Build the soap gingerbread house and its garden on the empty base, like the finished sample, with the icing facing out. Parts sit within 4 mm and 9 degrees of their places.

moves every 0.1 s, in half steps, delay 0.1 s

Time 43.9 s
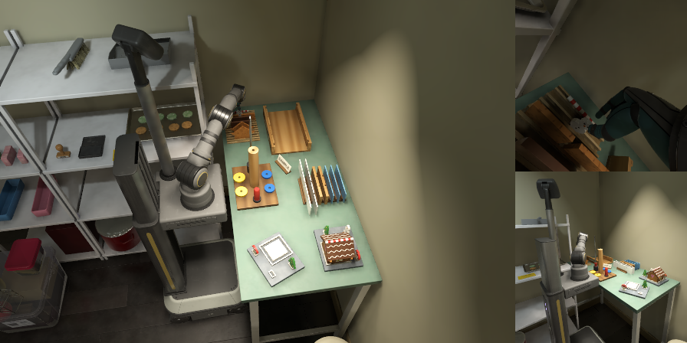C551 R469829635510599502487500599007t513525605i513553606m506537562e456759535

hold
hold
R502498496
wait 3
R501506499
R500514497501498501500
R500522497
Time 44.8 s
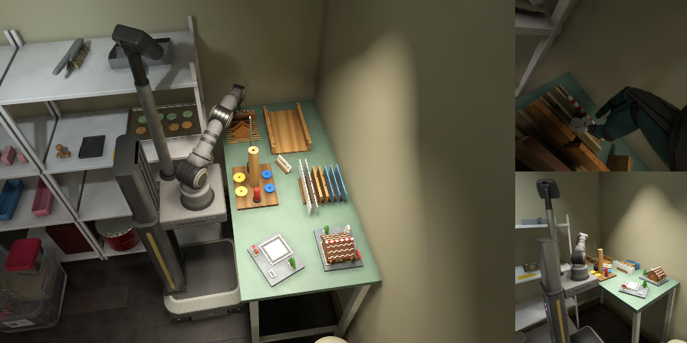C551 R469830634510599502487500599007t513525605i513553606m506537562e457759534

R500526497t500503500i501495500
R500522497t500505500i501493500
R501516499t500505500i501493500
R501508499t500505500i501493499
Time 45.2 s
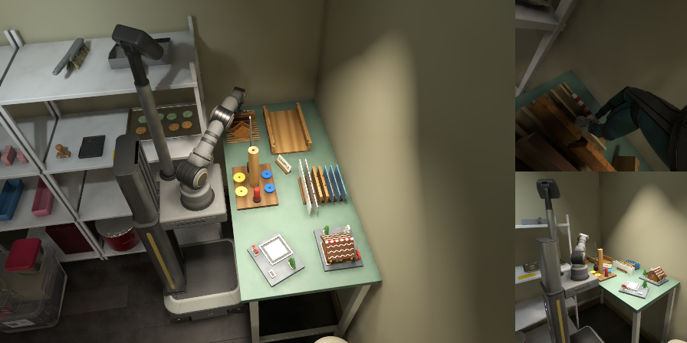C551 R469834634510599502486499599002t513528605i513549606m506537562e458760535

Rt500502500i500496499
Rt501505498i501494498
Rt501507497i501493497m500500497
Rt500508497i501492497
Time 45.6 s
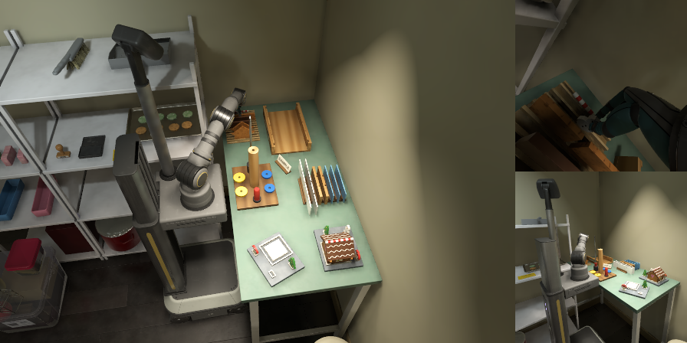C551 R469835634510599502486499599000t513529605i514546606m506537562e458761535

Ri501492498
R500494497m500500497
R500484497
R500466497
R502444496500502500500t501507498m500500498
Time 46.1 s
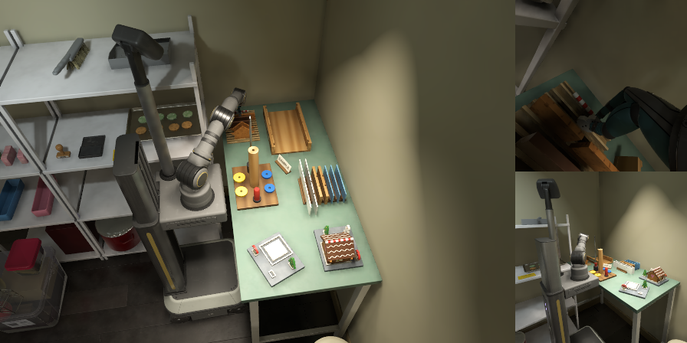C551 R469834634510599502486499599000t512530604i513546606m506537557e458760535

R506422492500504500500
R512402483499510501500
R527388470499520501500
R541380450500532503500
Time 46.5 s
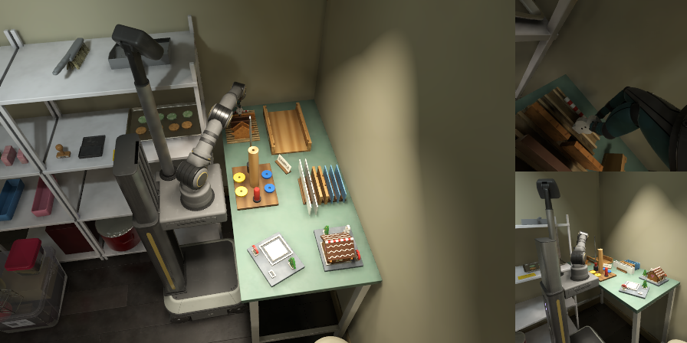C551 R470821633510600502489499599000t512530604i514546606m506537556e456752531

R558384430500546503500
R571396412498556504500
R581412400497564506500
R586428390497570506500
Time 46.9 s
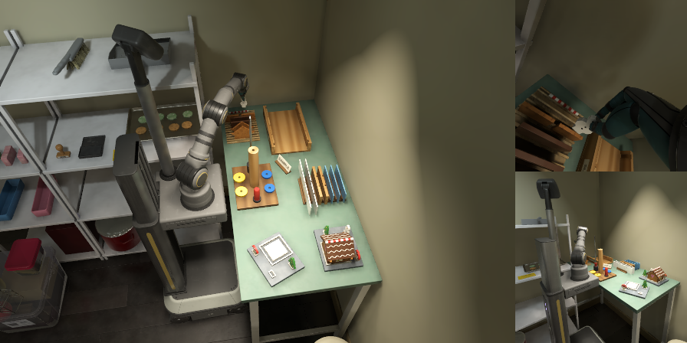C551 R480802621508600499515500599000t512530604i514546606m506537555e451740520

R588444383497572506500
R586456378496574504500
R585466374496574504500
R582474371496574504500
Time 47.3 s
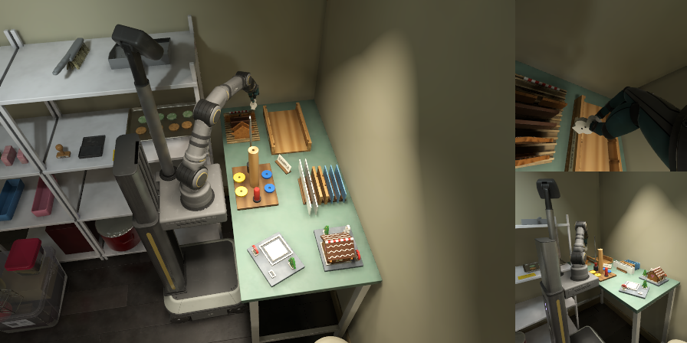C551 R492794604504600496549502587000t512530604i514546606m506537555e446733512

R578480367493574504500
R574486365493574504500
R570492364493574504500
R566496359493574504500
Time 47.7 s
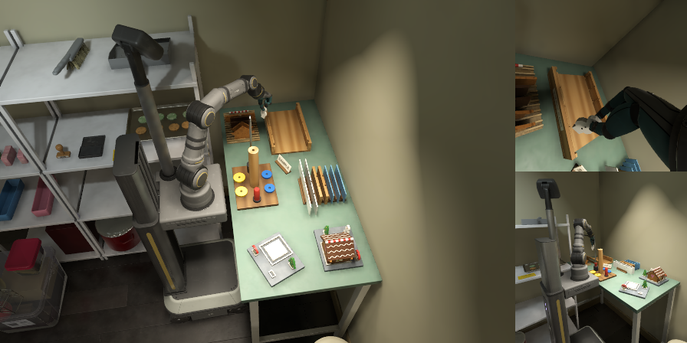C551 R506790580498600492584506554000t512530604i514546606m506537555e441728503

R562500358493574504500
R559502355491572503500
R553506355491572503500
R549510353490572504500
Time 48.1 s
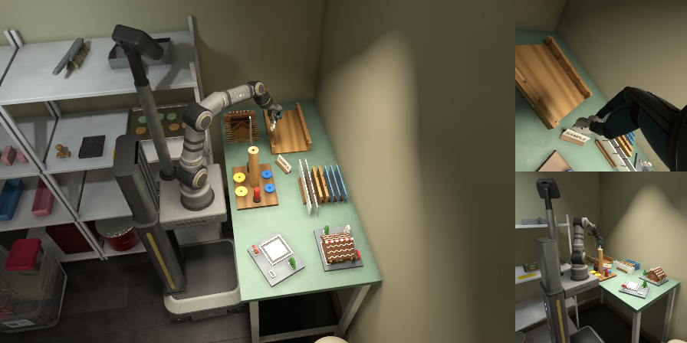C551 R515789559493599491598509519000t512530604i514546606m506537555e440727499

R543512350491574503500
R539512349490574501500
R534514348490574501500
R528516348490572501500
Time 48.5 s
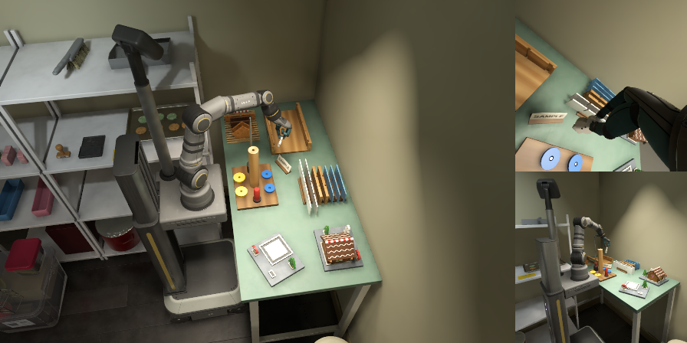C551 R523791531486599491595510472000t512530604i514546606m506537555e441726496

R524520347490572501500
R519522345490574501500
R514524345492574500500
R508524347492574500500e525508507
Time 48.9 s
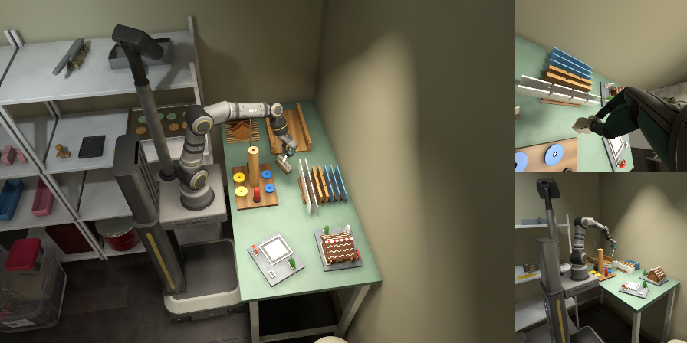C551 R526795506482598493575509434000t512530604i514546606m506537555e444727495

R502526347490572498500
R498526349490572498500
R495528348492572497500
R490530348492572497500
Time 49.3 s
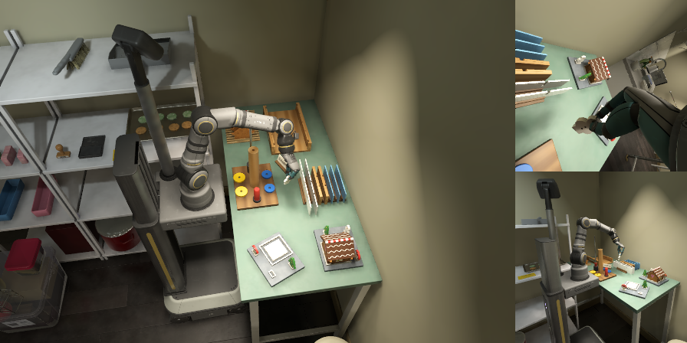C551 R527799480480598496541504409000t512530604i514546606m506537555e449728496

R485534350492572497500
R481534351492572497500
R477536352493574496500t502507498m500500499
R471538355493574496500
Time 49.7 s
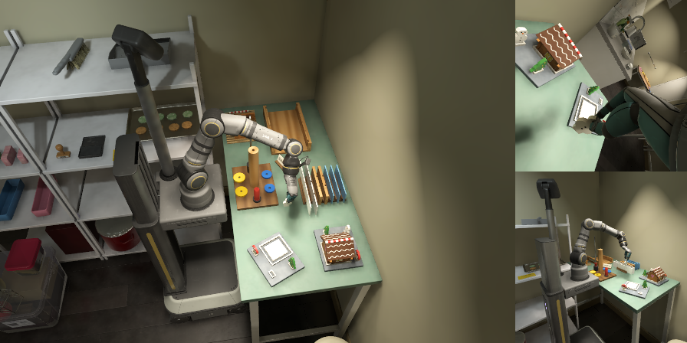C551 R524805455481598500499500400000t512530604i514546606m506537555e459733495

R467540356495574494500
R462542360495572494500
R459546363495572494500
R457548365496572493500
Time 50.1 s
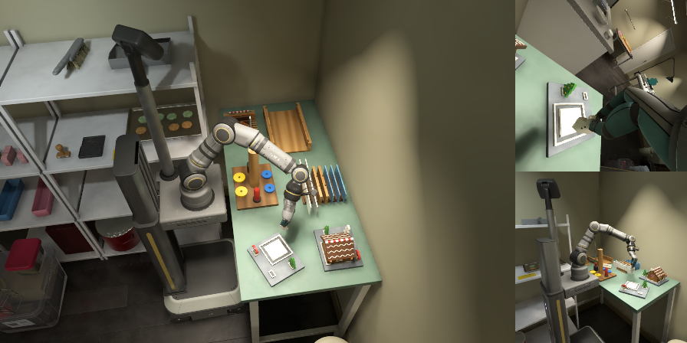C551 R519811435484599504462498407000t513530604i514546606m506537555e468738491

R455552373497570494500
R456552382497564494500
R460552398497556494500
R466550420499544496500
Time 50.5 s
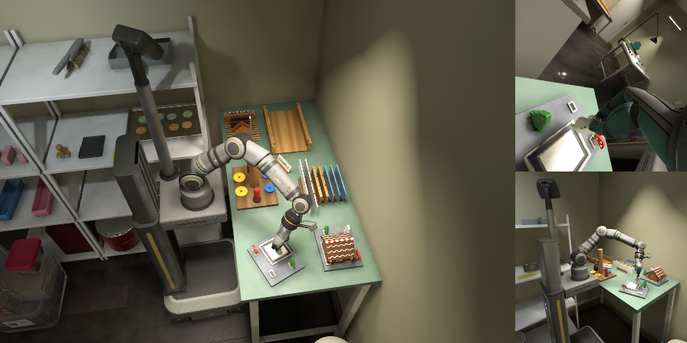C551 R512819413490599508428498430000t513530604i514546606m506537555e479748480

R477546443499532496500
R487540468500518497500
R495528486
R499516496
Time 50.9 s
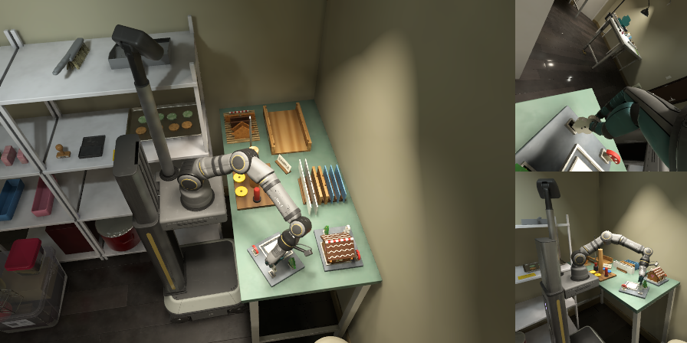C551 R507827402494599509415499448000t513530604i514546606m506537555e483756471

hold
hold
hold
hold
